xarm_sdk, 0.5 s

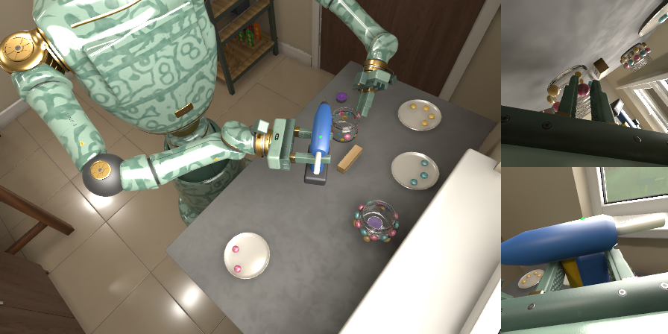R 568 175 1035, 73 69 0, 69 -73 1, 51. L 452 431 843, 45 -74 -50, 71 -5 70, 18. Base. Camera 852 -113 1625, -50 19 -84, 57 81 -16
right.set_servo_cartesian([568.1, 175.3, 1035.0, 106.4, -89.2, 116.9])
right.set_gripper_position(394)
left.set_servo_cartesian([452.1, 431.1, 843.5, 125.3, 30.4, 50.7])
left.set_gripper_position(137)
base.move(0.0, 0.0, 0.0)

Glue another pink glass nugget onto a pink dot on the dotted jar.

right.set_servo_cartesian([567.9, 175.2, 1035.6, 105.8, -89.3, 117.5])
right.set_gripper_position(382)
left.set_servo_cartesian([450.9, 422.1, 842.7, 125.3, 30.5, 50.2])
left.set_gripper_position(115)
